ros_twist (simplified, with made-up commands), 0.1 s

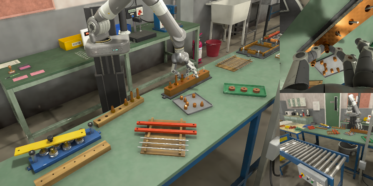R 207 517 106, 1 10 -100, 16 98 10, 9, tips 0 -16 175, 30 95 175, 0 15 178, -30 96 176. Base. Camera 1590 191 801, -87 2 -50, 7 99 -9

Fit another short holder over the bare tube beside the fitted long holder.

twist: {linear: {x: 0.000, y: 0.002, z: -0.063}, angular: {x: 0.00, y: 0.00, z: 0.00}}
gripper: {position: 0.000}
thumb: {thumb_x: 0.000, thumb_y: 0.000, thumb_z: 0.000}
index: {index_x: 0.000, index_y: 0.000, index_z: 0.000}
middle: {middle_x: 0.000, middle_y: 0.000, middle_z: 0.000}
ring: {ring_x: 0.000, ring_y: 0.000, ring_z: 0.000}
cmd_vel: {linear: {x: 0.000, y: 0.000}, angular: {z: 0.00}}
